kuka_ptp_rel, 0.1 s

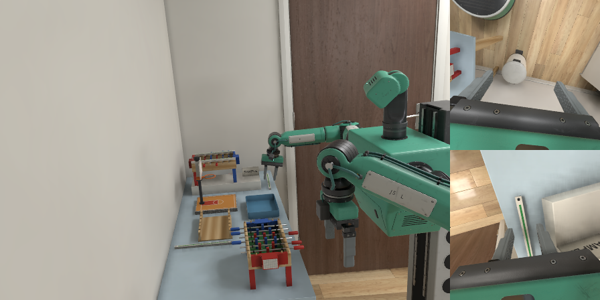R joints 109 111 -111 99 -96 77 -94, 355 -723 809, 18 -2 -98, 98 -11 18, 40. L joints 157 80 -129 119 113 -109 40, 395 434 1072, 0 0 -100, 0 100 0, 110. Torso joints 521. Base. Camera 665 1196 1550, -4 -96 -28, -99 7 -9

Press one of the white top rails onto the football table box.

R: PTP_REL {A1 -0.04, A2 -0.04, A3 -0.03, A4 -0.37, A5 0.11, A6 -0.11, A7 -0.34}
